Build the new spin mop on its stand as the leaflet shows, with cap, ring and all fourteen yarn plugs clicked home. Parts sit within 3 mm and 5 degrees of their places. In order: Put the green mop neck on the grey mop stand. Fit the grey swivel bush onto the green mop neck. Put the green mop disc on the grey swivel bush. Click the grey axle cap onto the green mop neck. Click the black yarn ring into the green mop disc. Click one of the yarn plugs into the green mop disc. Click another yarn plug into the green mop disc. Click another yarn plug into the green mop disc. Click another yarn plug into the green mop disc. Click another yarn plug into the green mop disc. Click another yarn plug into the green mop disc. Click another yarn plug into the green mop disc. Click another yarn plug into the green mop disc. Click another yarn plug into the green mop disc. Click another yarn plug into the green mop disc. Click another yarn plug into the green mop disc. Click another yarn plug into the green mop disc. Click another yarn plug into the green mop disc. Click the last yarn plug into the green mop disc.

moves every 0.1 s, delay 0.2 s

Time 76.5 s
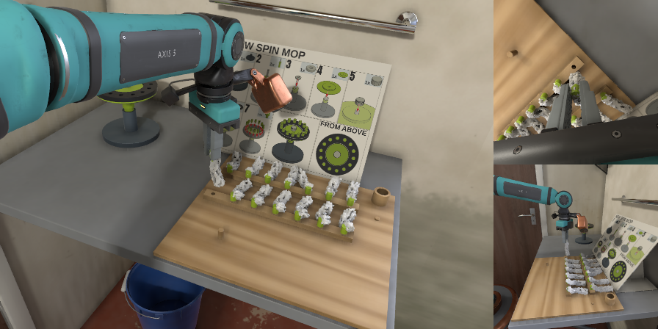C534 R488605413500600500442500582013

R481483526500526500500
R479487530500526500500
R477490533500527500500
R475493535500527500500
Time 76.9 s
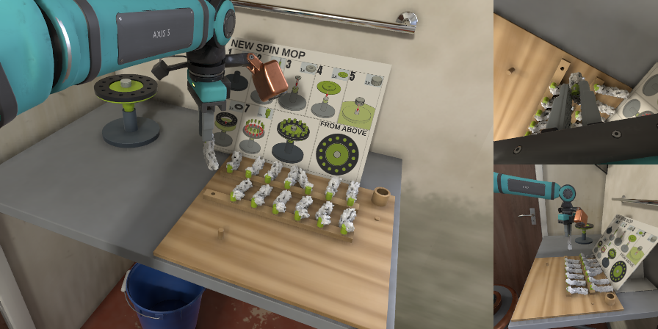C534 R483599420500600500466500594013

R474494537500526500500
R474496537500526500500
R473495537500526500500
R473496537500526501500
